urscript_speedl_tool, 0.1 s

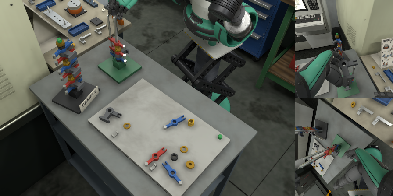R -140 832 1261, 51 17 -84, -42 90 -8, 96, tips 15 -12 123, 21 106 124, 4 106 125, -13 107 122, -28 104 102. L -140 725 1098, -40 85 33, 65 1 76, 44, tips 15 -6 124, 15 -85 125, 7 -45 63, -10 -43 56, -22 -42 51. Base. Camera 1079, -1 77 63, 100 1 0

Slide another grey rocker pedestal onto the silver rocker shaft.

speedl(in_tool([0.000, 0.000, 0.000, 0.00, 0.00, 0.00]), a=5) # right
rq_move(0) # right
set_thumb([0.000, 0.000, 0.000]) # right
set_index([0.000, 0.000, 0.000]) # right
set_middle([0.000, 0.000, 0.000]) # right
set_ring([0.000, 0.000, 0.000]) # right
set_little([0.000, 0.000, 0.000]) # right
speedl(in_tool([-0.036, 0.006, 0.058, 0.00, 0.00, 0.00]), a=5) # left
rq_move(179) # left
set_thumb([0.000, 0.000, 0.000]) # left
set_index([0.000, 0.000, 0.000]) # left
set_middle([0.000, 0.000, 0.000]) # left
set_ring([0.000, 0.000, 0.000]) # left
set_little([0.000, 0.000, 0.000]) # left
set_base([0.000, 0.000, 0.00])
